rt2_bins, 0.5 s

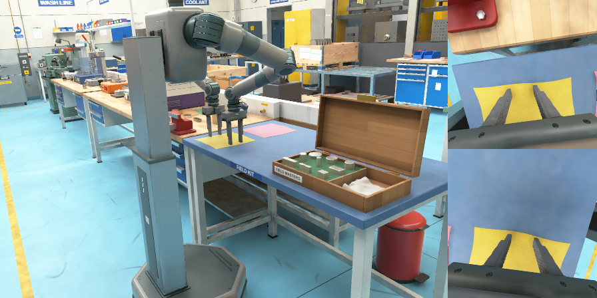R 372 90 18, 0 0 -100, -100 -4 0, 55. L 369 307 18, 0 0 -100, 100 3 0, 55. Base. Camera -630 -1523 566, 48 83 -30, 86 -51 -5

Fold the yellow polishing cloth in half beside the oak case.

0 128 128 124 129 127 128 163 128 128 124 128 128 128 164 128 128 128
